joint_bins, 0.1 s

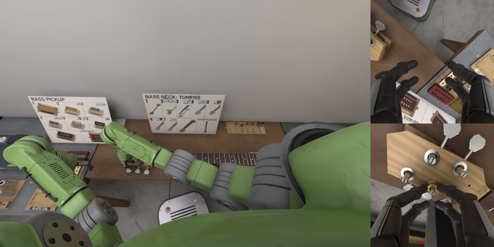R joints -48 17 39 39 138 134 -102, 377 176 64, -21 -4 -98, 19 -98 0, 16, tips 18 -16 146, 18 16 146, -18 13 145, -18 -13 145. L joints 35 -28 78 61 123 145 21, 386 412 134, 0 0 -100, -39 92 0, 55, tips 19 36 147, 18 -36 147, -18 -36 147, -18 35 147. Torso joints 833. Base. Head -16 57. Camera 100 -17 786, 52 -15 -84, -28 -96 0

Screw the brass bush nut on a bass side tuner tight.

129 126 128 132 130 127 135 0 128 131 126 128 124 126 128 124 126 128 132 126 128 128 128 128 128 128 128 112 128 128 128 128 128 128 128 128 128 128 128 128 128 128 128 128 128 128
